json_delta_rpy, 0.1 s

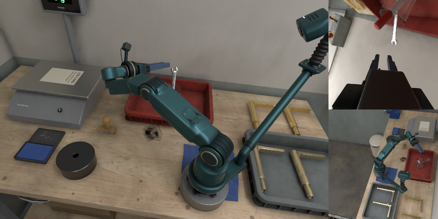R 400 -135 207, 0 -99 -16, 92 6 -38, 24. Camera -168 326 641, 56 -48 -68, -61 -79 5

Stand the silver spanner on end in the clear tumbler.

{}
